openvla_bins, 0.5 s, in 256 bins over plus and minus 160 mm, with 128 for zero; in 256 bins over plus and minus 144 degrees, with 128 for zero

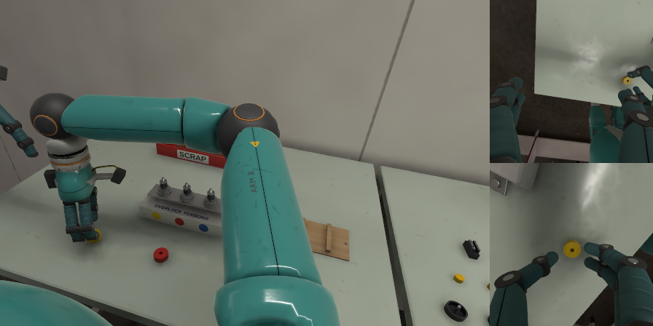R -309 123 581, -7 84 54, 24 54 -81, 35, tips 0 -27 145, 12 25 146, -12 25 146. L -474 -35 548, -6 84 55, 99 14 -9, 126, tips 0 75 145, 12 -74 147, -12 -74 147. Base. Camera 482, 6 -83 -55

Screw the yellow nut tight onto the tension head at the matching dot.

127 142 137 128 128 128 61 128 130 128 128 127 128 128 127 128 128 128 128 128 128 128 255 128 128 128 128 128 128 128 128 128 128 128 128
